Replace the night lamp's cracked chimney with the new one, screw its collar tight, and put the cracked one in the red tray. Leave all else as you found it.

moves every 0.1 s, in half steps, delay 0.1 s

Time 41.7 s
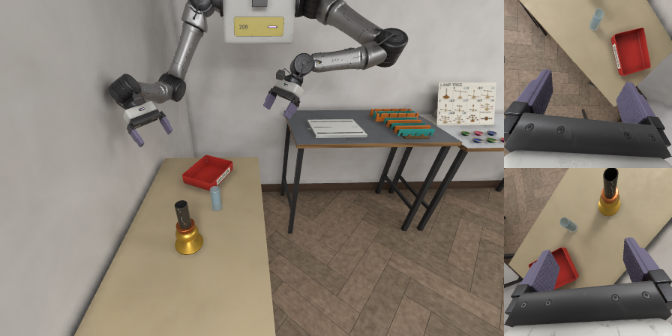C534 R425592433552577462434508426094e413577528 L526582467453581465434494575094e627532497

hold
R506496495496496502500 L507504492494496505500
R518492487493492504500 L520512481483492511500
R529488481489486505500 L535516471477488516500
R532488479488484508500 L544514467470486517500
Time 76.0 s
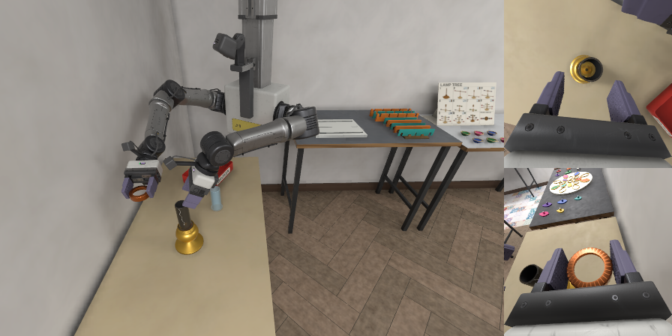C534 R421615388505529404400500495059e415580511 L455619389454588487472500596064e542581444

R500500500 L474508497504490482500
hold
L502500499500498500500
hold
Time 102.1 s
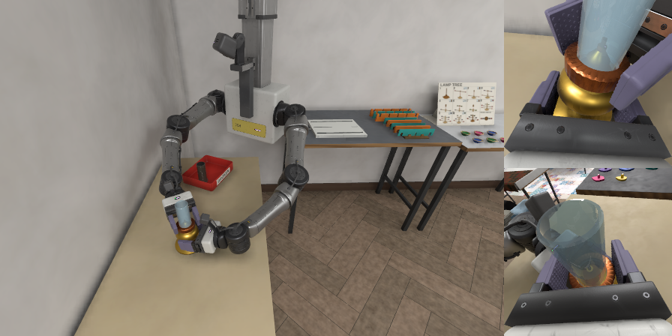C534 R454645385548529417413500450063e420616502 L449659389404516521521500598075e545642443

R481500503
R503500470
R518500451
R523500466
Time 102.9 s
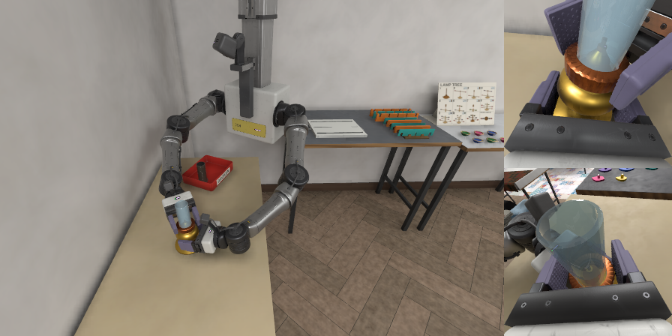C534 R454645385548529417413500450063e421616502 L449659389404516521521500598075e545642443

R480502505
R502500468
R520502450
R522500464
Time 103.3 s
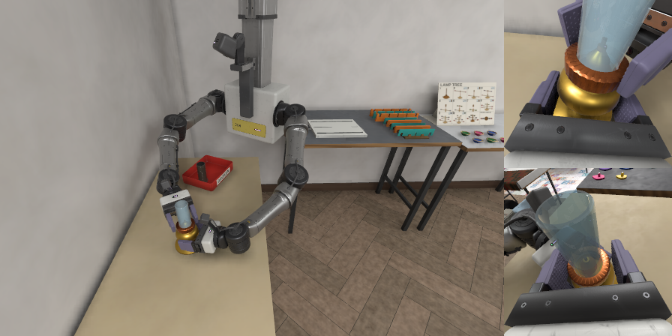C534 R454645383549530418414501449063e422617501 L449659389403516521521500598075e544642443

R516500496
R495500530
R478502546
R476500532
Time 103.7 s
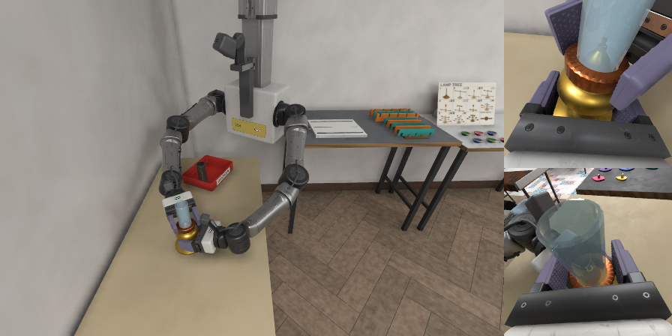C534 R454645385548529417413500450063e420616502 L449659389404516521521500598075e545642443

R481500503
R502500468
R518500451
R522500467
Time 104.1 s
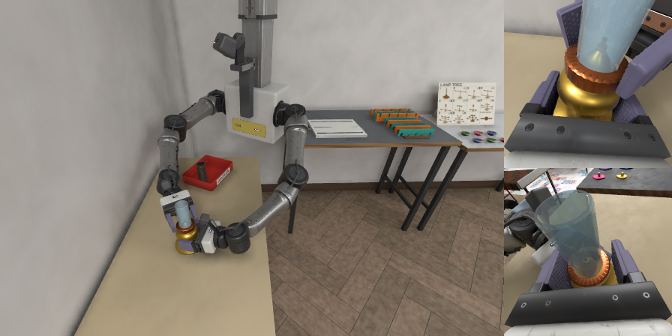C534 R453645385549530418414501449063e417616503 L449659389404516521521500598075e544642443

R516500496
R496500529
R480500546
R480500537
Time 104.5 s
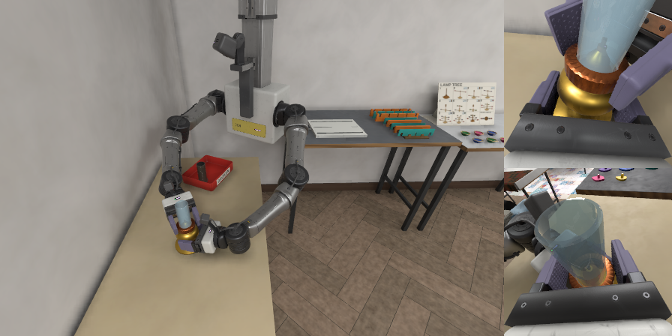C534 R454645385548529417413500450063e420616502 L449659389404516521521500598075e544642443

R487500515
R495500498
R498500496e504494498
hold
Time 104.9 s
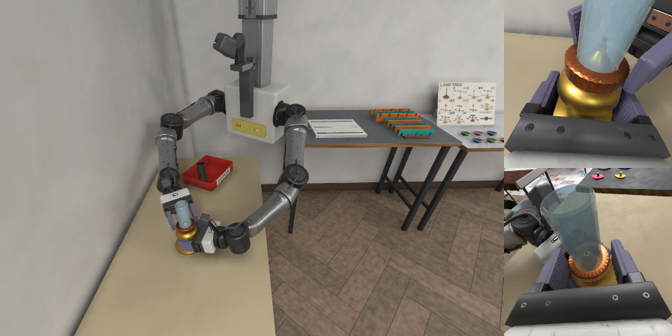C534 R451645388548529417414500450062e413614505 L449659389404516521521500598075e544642443

hold
hold
R496500497
R493500490
R505500470
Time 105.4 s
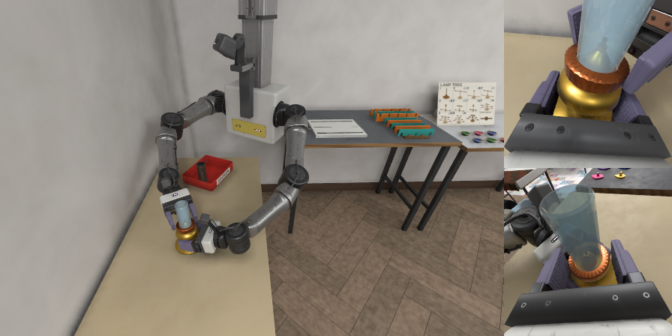C534 R451645388548530418414500449063e414614504 L449659389404516521521500598075e544642443

R517500454
R522500464
R517500494
R496500529
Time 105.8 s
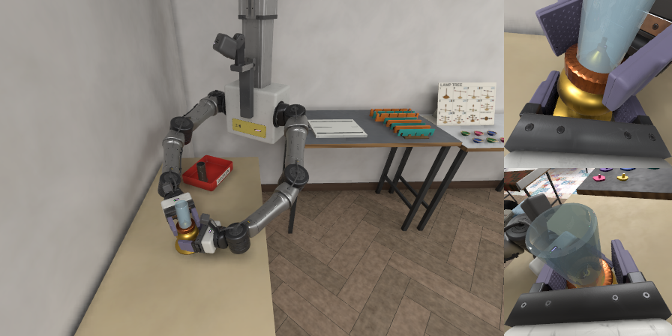C534 R455645382549530418414501449062e425617500 L449659389404516521521500598075e544642443

R478500546
R474500533
R479500504
R503500470
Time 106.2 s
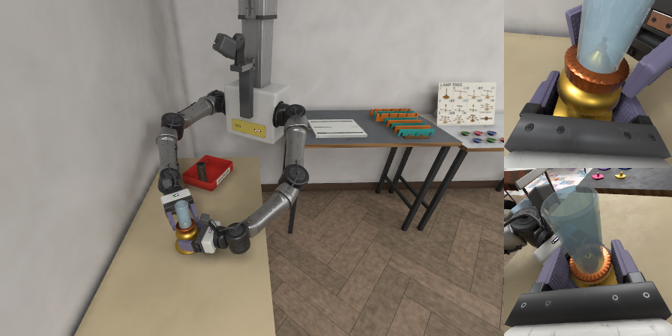C534 R451645388548530418414500450063e414615504 L449659389404516521521500598075e545642443

R518500451
R522500464
R515500495
R497500530
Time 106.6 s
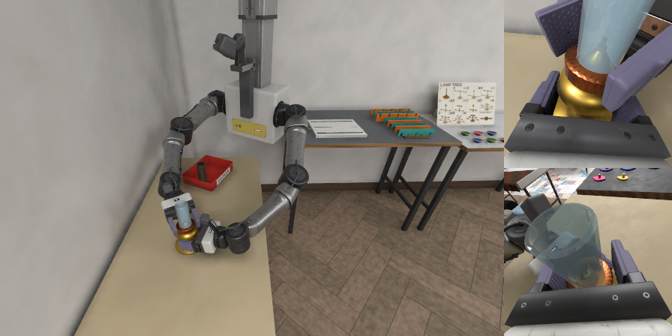C534 R455645382549529418414501449062e424617501 L449659389404516521521500598075e544642443

R478500546
R475500535
R479502508
R501500470
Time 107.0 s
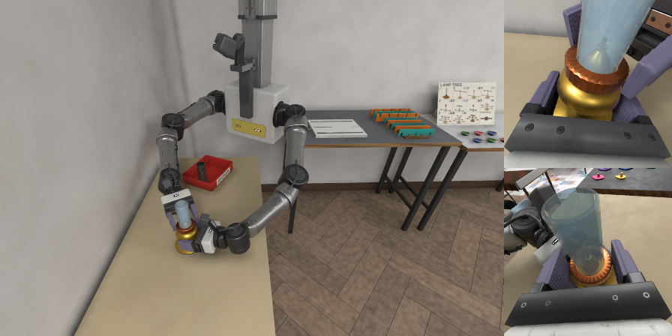C534 R452645388548529417414500450062e414615505 L449659389404516521522500598075e544642443

R518500451
R524498463
R520500490
R507500514
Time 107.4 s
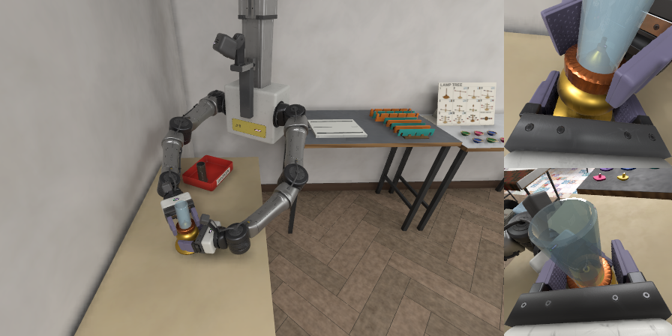C534 R455645382549530418414501449062e424617501 L449659389404516521521500598075e544642443

R493502526
R489504519500500500500
R490506507
hold
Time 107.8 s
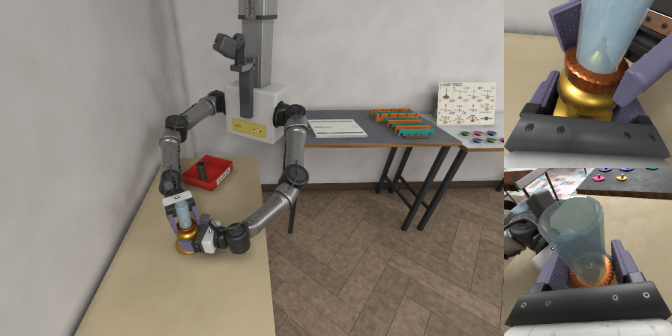C534 R454645385548529417414500449062e418616503 L449659389404516521522500598075e545642443

hold
hold
R498500501500500500484
hold
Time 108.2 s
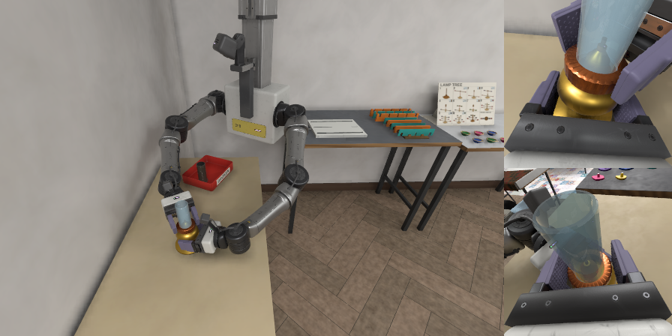C534 R453645385548529417414500450062e418616503 L449659389404516521521500598075e544642443

R499502498
hold
hold
hold
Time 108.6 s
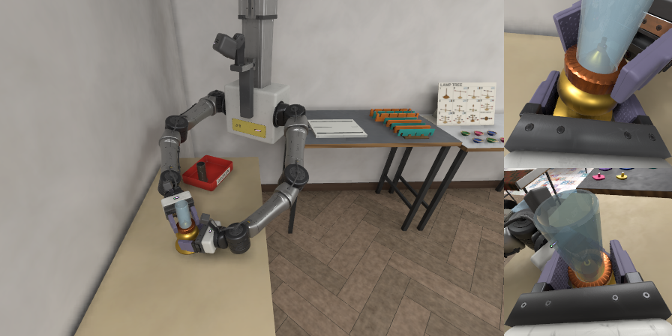C534 R453645385549529418414500449059e418616503 L449659389404516521521500598075e544642443

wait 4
R498500496500510500500
R496500496500526500500
R493500495500540500500
R491500496500546500500
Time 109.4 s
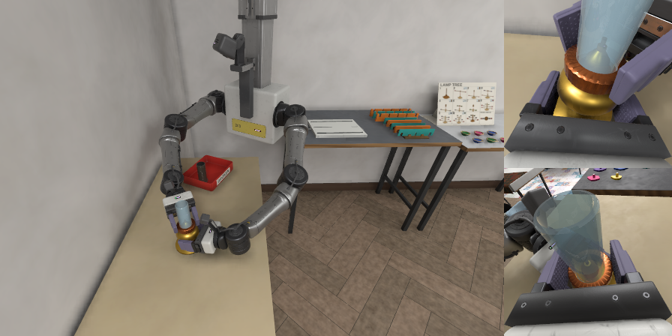C534 R453645385541529414410500457060e418615503 L449659389404516523523500597075e544642443

R490500498500546500500
R490500498500546500500e536450487 L499500498500494500500
R492500497500538500500
hold
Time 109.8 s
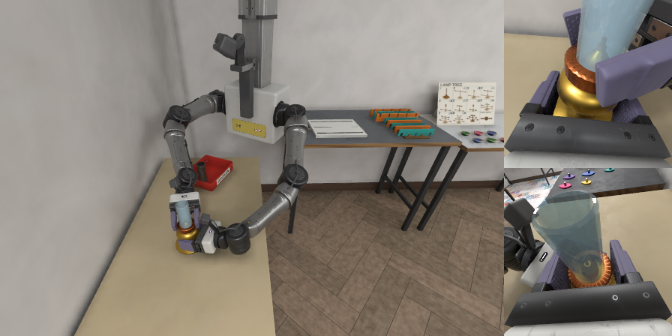C534 R452645385516529406401500483059e421605502 L450659390404516523523500597075e544642443

hold
hold
R496500500500510500511 L498500496500492500519
hold
hold
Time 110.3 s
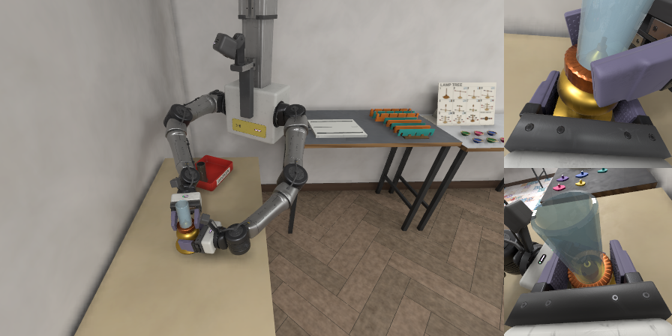C534 R452645385512529405401500487059e423603501 L450659390404516524524500597075e543642443

hold
hold
R502502499
hold
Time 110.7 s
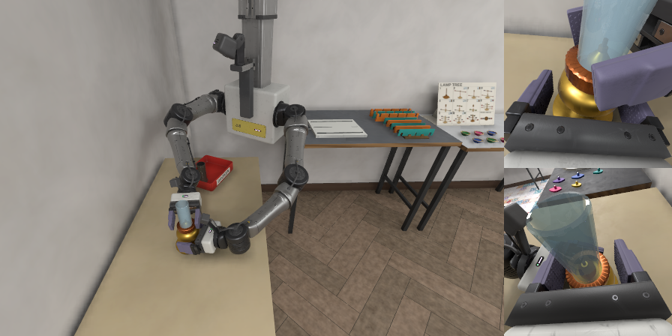C534 R451645385509529405400500491070e424603501 L449659389404516521521500598094e544642443

hold
R500498513 L513500498
R498494537 L535498494
R496482560503500501500 L558490487500500496500
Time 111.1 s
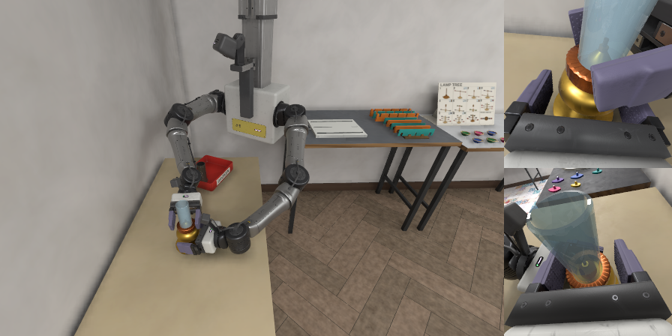C534 R451645386508529405400500491070e421600503 L451659389403516520521500598094e548642443

R496466573510498502500 L572478484497500490500
R497448575516498501524 L574462483496500482500e572454487
R495436567521500503500 L569452486495500476500
R496434555523500502500 L556448488494500474500
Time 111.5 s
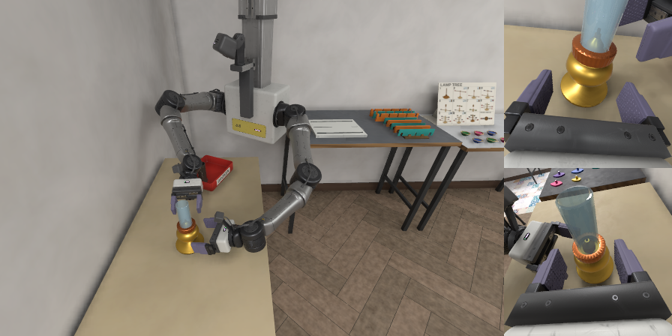C534 R450639399509535407400500491070e415587508 L463656386405523520520500598094e558638441

R497440544523500502500 L542456490495500476500
R499460530516500501500 L526468494496502484500
R498480514 L513484498
L502498499501500497500
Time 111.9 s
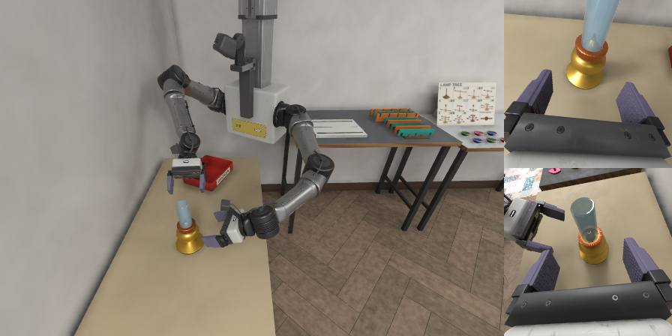C534 R450627409508548413400500491094e422564516 L473646384410539519521500598094e566627439

hold
hold
hold
hold
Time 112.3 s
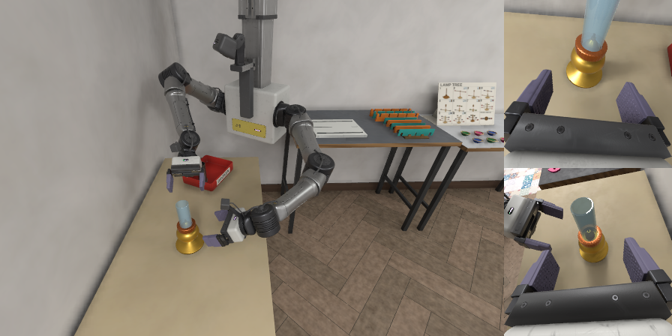C534 R449627409508548413400500491094e422564516 L473646384410539519520500598094e566627439

hold
hold
hold
hold
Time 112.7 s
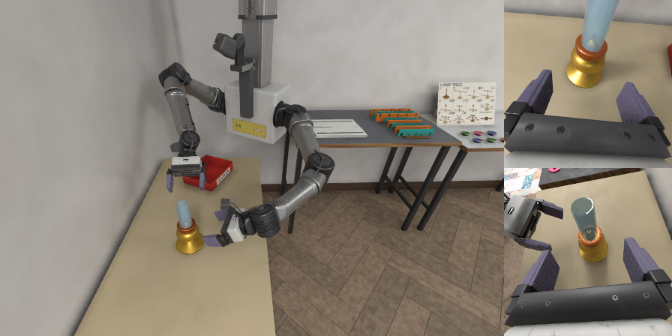C534 R449627409508548413400500491094e422564516 L473646384410539519520500598094e566627439

hold
hold
hold
hold
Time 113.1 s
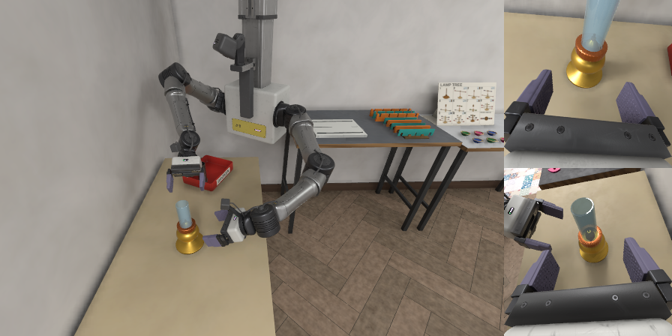C534 R449627409508548413400500491094e422564516 L473646384410539519520500598094e566627439

done
